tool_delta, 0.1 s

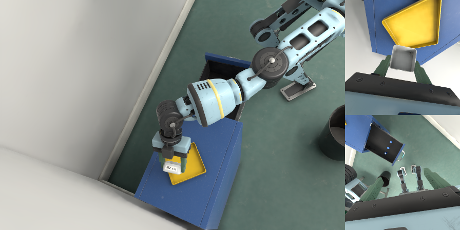R 20 553 706, 0 100 0, -37 0 93, 110. L -185 846 191, -14 85 -50, 96 0 -26, 59. Camera 1562, -20 90 40, 98 22 0

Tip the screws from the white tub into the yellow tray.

L504500503500493500495
